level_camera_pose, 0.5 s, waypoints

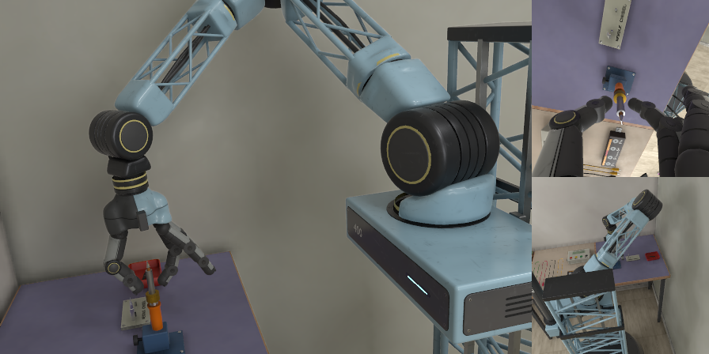R -251 437 857, 3 100 2, 91 -4 41, 26, tips 0 -26 176, 30 107 170, 0 24 178, -30 107 170. Camera 591, -2 29 96, 100 7 0
R437609464503600502591496541026t500500500i500500500m500500500r500500500

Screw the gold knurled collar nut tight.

R437616464499600500591501541036t500495500i500517488m500505500r500516489
